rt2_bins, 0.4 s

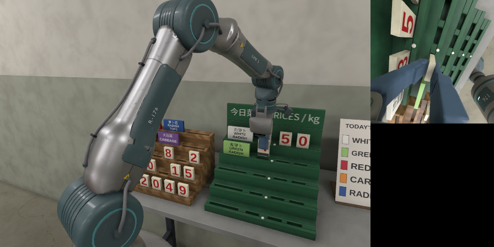R 593 -223 204, 6 0 -100, -100 1 -6, 11. Base. Camera -222 -318 593, 84 42 -35, 42 -90 -6

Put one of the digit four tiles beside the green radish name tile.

0 128 129 126 127 128 128 255 128 128 128
